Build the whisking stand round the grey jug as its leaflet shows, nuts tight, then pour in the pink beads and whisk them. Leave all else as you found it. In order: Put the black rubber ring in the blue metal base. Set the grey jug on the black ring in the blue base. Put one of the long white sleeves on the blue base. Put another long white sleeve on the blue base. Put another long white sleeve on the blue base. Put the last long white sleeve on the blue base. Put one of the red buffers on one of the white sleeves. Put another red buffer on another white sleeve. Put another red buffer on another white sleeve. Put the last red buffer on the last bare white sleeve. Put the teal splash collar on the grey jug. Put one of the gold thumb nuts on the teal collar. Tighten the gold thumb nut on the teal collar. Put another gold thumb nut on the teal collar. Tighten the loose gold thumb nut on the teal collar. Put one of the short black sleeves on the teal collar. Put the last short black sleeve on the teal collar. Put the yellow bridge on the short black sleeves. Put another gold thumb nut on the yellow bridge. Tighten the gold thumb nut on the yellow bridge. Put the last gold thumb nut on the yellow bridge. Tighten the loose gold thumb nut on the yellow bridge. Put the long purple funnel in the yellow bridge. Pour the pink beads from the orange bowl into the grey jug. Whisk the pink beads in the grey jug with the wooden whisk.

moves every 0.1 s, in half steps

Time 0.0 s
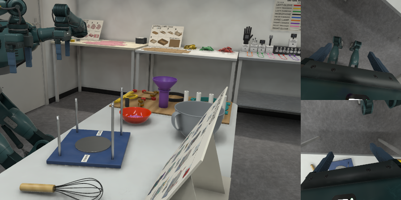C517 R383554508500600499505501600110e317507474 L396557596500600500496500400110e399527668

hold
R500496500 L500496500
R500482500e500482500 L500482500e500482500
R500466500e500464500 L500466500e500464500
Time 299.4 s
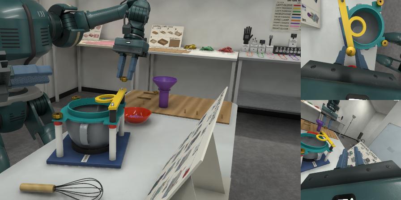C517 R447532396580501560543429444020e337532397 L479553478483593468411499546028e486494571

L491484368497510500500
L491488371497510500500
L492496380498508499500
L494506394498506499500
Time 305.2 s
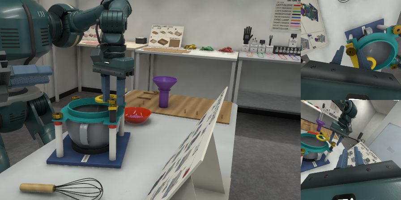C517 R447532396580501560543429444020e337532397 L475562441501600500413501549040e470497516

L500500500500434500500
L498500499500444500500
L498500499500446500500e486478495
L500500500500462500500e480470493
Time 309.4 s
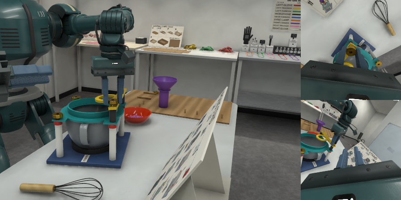C517 R447532396580501560543429444020e337532397 L475563441501600500407501463028e473507516

L503500500500402500511
L502500501499382502500
L500500500499382502500
L500500500500380500500
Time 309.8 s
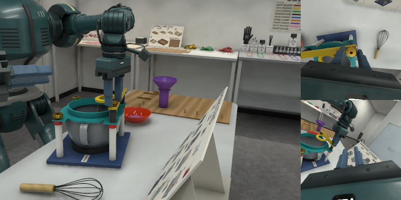C517 R447532396580501560543429444020e337532397 L475563441500600500469500405039e473507517

L500500500500380500500
L500500500500382500500
L500500500500380500500
L500500500500382500500
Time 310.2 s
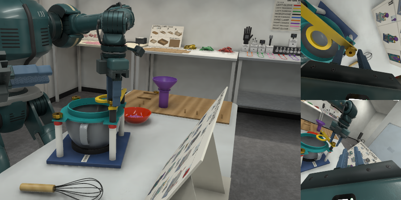C517 R447532396580501560543429444020e337532397 L475563441500600500553499415039e473506517

L499500502500382500500
L500500500500382500500e497486500
L500500500500382500500
L500500500500380500500
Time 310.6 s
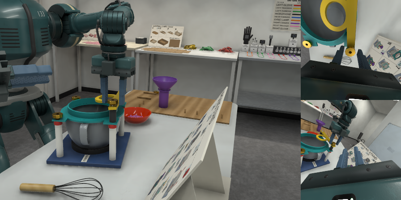C517 R447532396580501560543429444020e337532397 L475563441501600499599499485039e473503517

L500500500500380500500
L500500500500382500500
L498500499500382500500
L500500500500382500500
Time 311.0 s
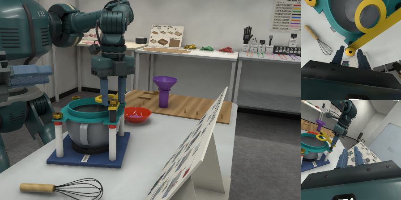C517 R447532396580501560543429444020e337532397 L475563441501600500575500566039e472502517

L500500500499382502500
L500500500499380502500e494482498
L500500500502380501500
L500498500502380501500
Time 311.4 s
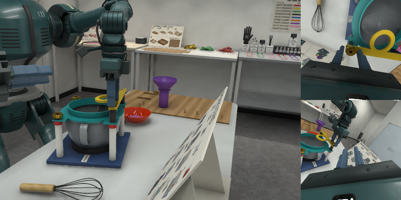C517 R447532396580501560543429444020e337532397 L475563441501600500499500600039e471499516

L500500500500382500500
L500500500500382500500
L500500500502382501500
L500500500502380501500
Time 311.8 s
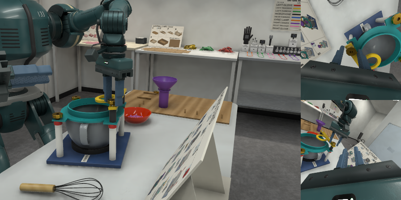C517 R447532396580501560543429444020e337532397 L475563441500600500423500564039e470497516

L500500500500388500500
L500500500500430500500
hold
L500500500500496500500
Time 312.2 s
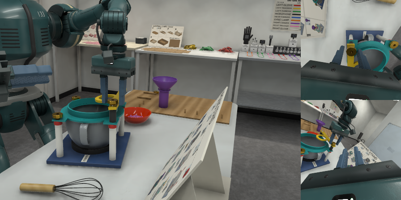C517 R447532396580501560543429444020e337532397 L475563441500600500403501526039e469495516

hold
hold
L500500500500550500460
L500500500500598500500
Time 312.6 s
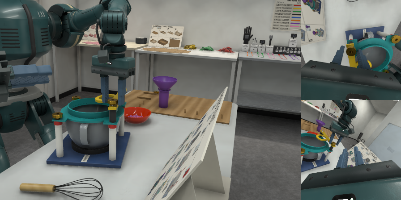C517 R447532396580501560543429444020e337532397 L475563441501600500412501548034e469495516

L500502500500620500500
L500500500500622500500
L501500498500620500500
L500500500498622499500
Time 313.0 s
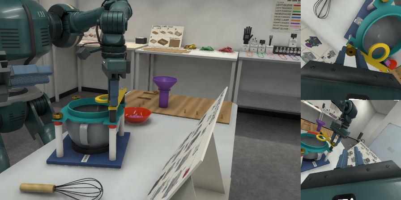C517 R447532396580501560543429444020e337532397 L475563441500600500481500598028e471499516

L500500500498624499500
L500500500500622500500
L500500500500622500500
L500500500500620500500
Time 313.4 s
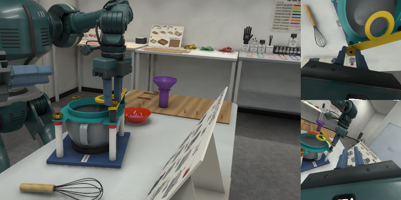C517 R447532396580501560543429444020e337532397 L475563441501600500556500583028e472501516

L499500502500622500500
L499500502500622500500e502502501
L499500502500622500500
L499500502500622500500
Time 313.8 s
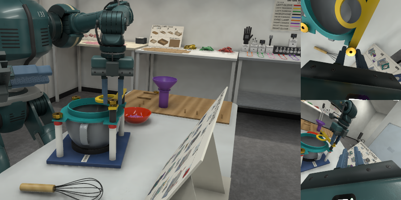C517 R447532396580501560543429444020e337532397 L475563441501600500600499498028e472503516

L500500503500622500500
L500500503500620500500
L500500503500622500500
L502500504500624500500
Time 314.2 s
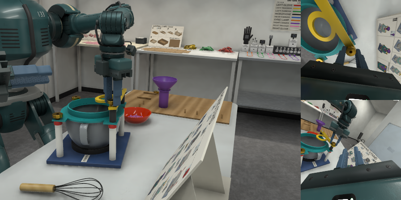C517 R447532396580501560543429444020e337532397 L475563441501600500562499421028e473505517

L502500504500622500500
L502500504500620500500
L502500504500620500500
L503500502500620500500
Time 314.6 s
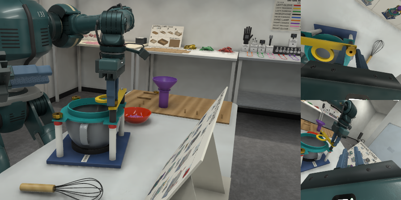C517 R447532396580501560543429444020e337532397 L475563441500600500479500402028e473507517

L503500502500622500500
L503500502498622499500e503500500
L503500502498622499500
L503500502500614500500
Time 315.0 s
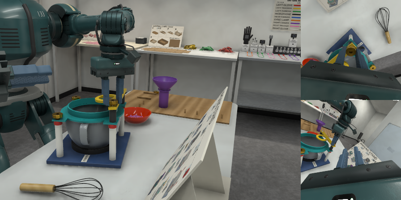C517 R447532396580501560543429444020e337532397 L475563441501600499411500455028e474507517

L504500501500572500500
L503500502500528500500
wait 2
L500500500500500500500
hold
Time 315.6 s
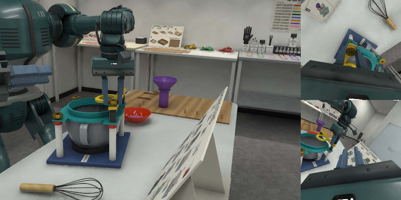C517 R447532396580501560543429444020e337532397 L475563441500600499403500476028e474508517

hold
hold
L502500501500450500515
L504500501500400500511
L504500501500378500500
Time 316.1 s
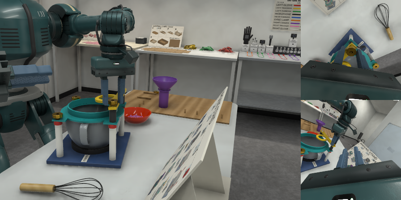C517 R447532396580501560543429444020e337532397 L475563441501600500417500444038e474508517

L500500500500378500500
L498500499500378500500
L500500500500378500500
L502500501500378500500
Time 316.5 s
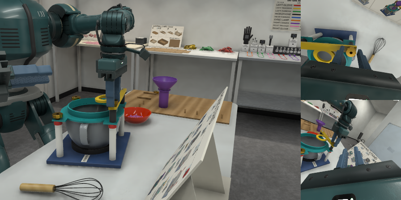C517 R447532396580501560543429444020e337532397 L475563441501600500491500400039e473507517

L500500500500380500500
L500500500500378500500
L500498500499378502500
L500498500498378499500e499486502
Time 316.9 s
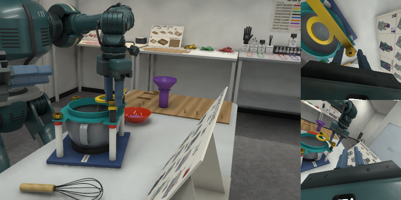C517 R447532396580501560543429444020e337532397 L475563441500600500572500430039e473506517

L500500500500378500500
L498500499500378500500
L500500500500380500500
L500500500500380500500
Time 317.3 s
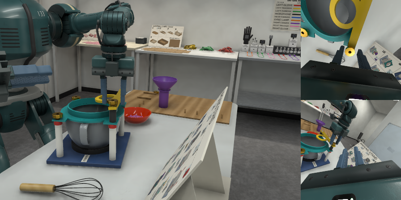C517 R447532396580501560543429444020e337532397 L475563441501600500600499500039e473504517

L500500500500378500500
L500500500500378500500
L500500500500376500500
L500500500500378500500e494484498
